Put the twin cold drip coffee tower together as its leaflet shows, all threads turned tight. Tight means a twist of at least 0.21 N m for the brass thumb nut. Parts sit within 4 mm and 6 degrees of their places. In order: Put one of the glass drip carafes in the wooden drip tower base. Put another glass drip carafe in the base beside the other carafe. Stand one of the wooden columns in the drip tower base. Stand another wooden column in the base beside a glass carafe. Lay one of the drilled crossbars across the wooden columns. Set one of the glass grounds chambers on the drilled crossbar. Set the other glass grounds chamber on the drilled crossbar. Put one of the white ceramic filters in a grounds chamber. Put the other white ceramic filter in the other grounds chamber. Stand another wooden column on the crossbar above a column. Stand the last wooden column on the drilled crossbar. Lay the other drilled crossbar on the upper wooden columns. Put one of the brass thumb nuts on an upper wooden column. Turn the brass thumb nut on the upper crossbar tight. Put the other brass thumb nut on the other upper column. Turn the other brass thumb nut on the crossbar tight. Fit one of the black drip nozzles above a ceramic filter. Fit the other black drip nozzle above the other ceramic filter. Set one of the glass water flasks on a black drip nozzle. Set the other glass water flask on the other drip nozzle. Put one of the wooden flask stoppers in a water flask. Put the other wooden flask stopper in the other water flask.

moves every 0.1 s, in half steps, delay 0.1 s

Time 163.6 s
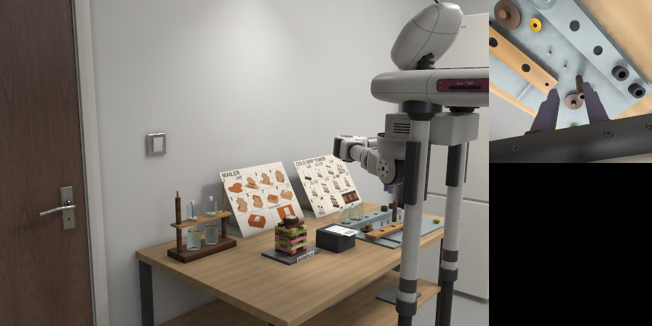C509 R667613748500600499488501599034e599551685

R540528518
R516514509
hold
hold
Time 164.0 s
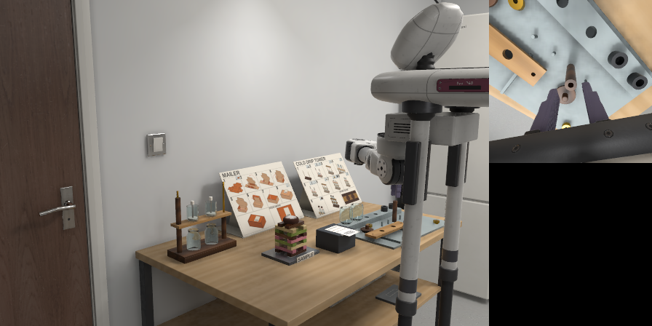C509 R675618751500600499488501599034e611555687

hold
R501514503501500498500
R501530503
R500548500
R500554500
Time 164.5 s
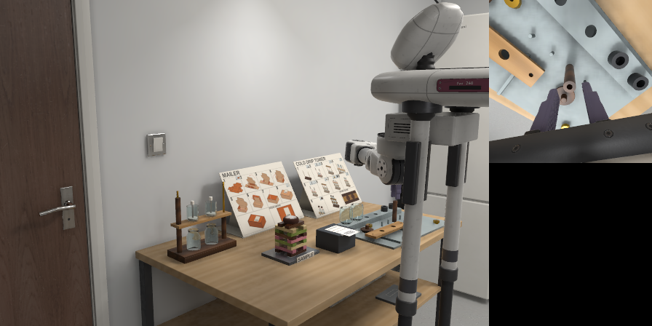C509 R675621752501600500488500599034e611557687

R500544500
R500530500
R500516500
hold
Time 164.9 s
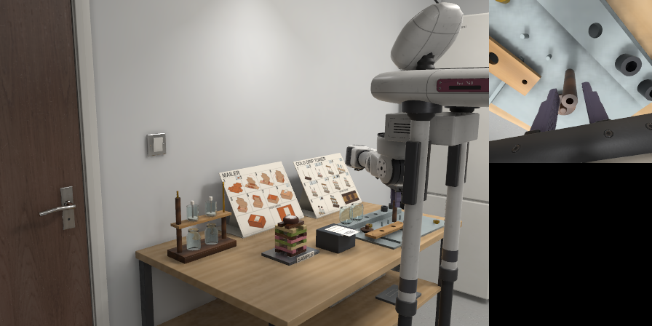C509 R675630752501600500488500599034e612561687

hold
R500498500500500500466
hold
hold
hold
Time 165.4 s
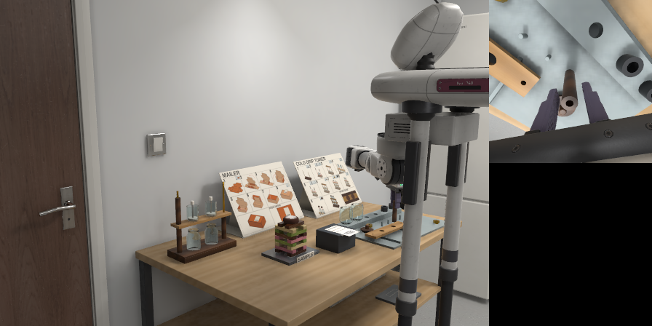C509 R675631752501600500488500599034e612562687

hold
hold
hold
hold
R499488502
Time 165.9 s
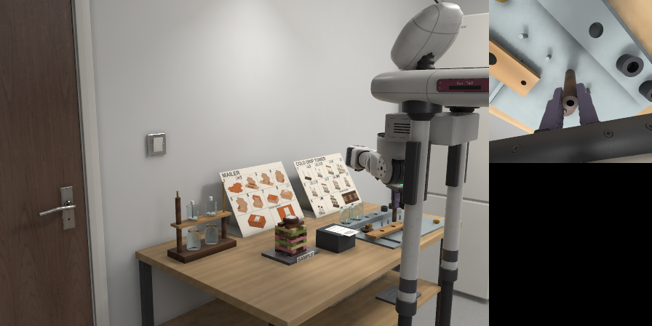C509 R675631752501600500488500599019e612562687

R499472502
R500462500
R498458499
R490456498
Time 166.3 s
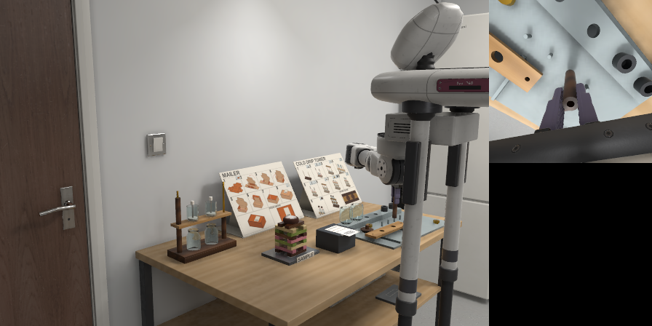C509 R675625752501600500488500599018e612559687

R478450495
R452442489
R426436485
R408440482
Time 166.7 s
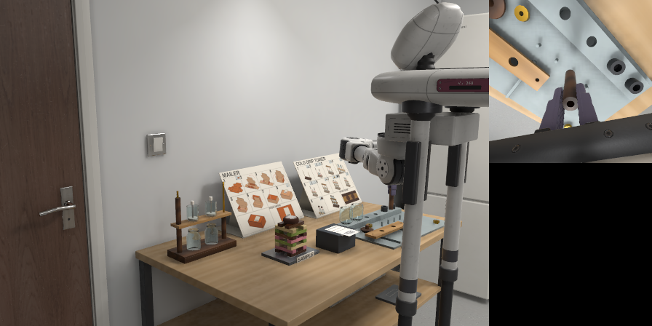C509 R668614750501600500488500599018e605554686

R401448479
R397458478
R394464479
R392468478
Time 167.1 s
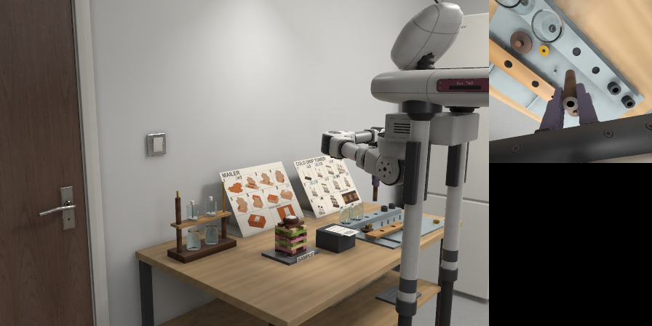C509 R647603746501600501488500599018e586547680

R392470478e422490458
R392470478e425496455
R391470477e428492449
R392468480
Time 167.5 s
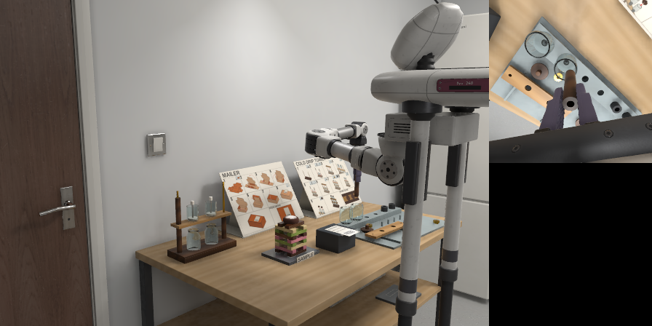C509 R624597741501600501488500599018e569545671

R394468479
R398468480
R406470482
R428476486
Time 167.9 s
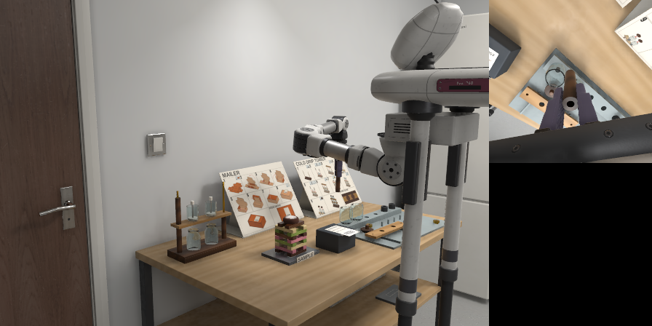C509 R601590736501600501488500599018e556542659

R456484491
R480492496
hold
hold
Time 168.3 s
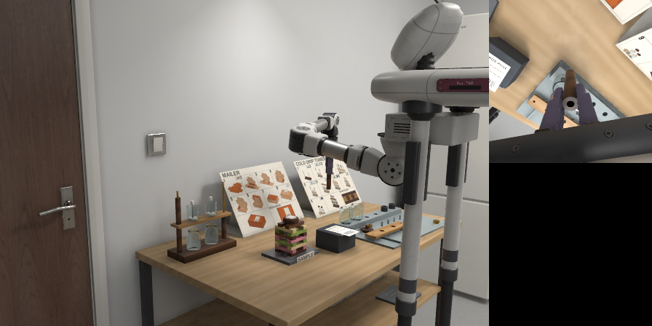C509 R593587734501600500488500599018e551540654

hold
B500502500
B500506500
B500513500
R498498499 B500521500
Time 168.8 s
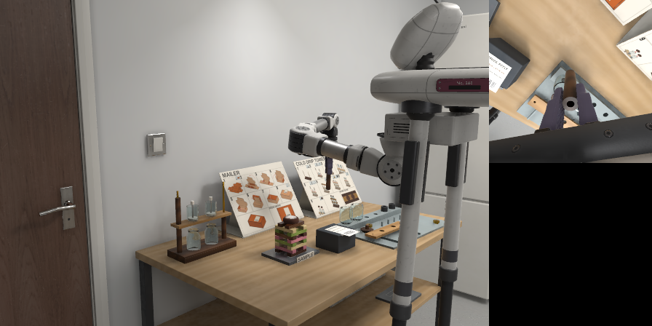C509 R592587733501600500488500599018e551540653

B500528500
B500533500
B500537500
B500540500
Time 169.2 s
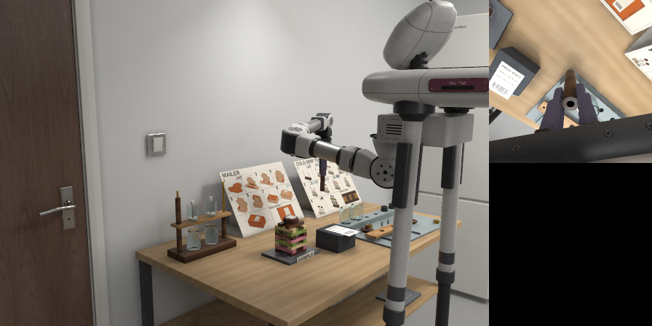C509 R583587725501600500488500599018e543540646

B500541500
B500540500
B500538500
B500536500
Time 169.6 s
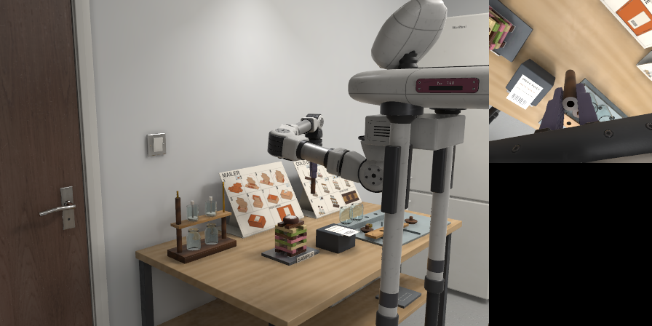C509 R571587712501600500488500599018e531540634

B500531500
B500526500
B500519500
B500512499
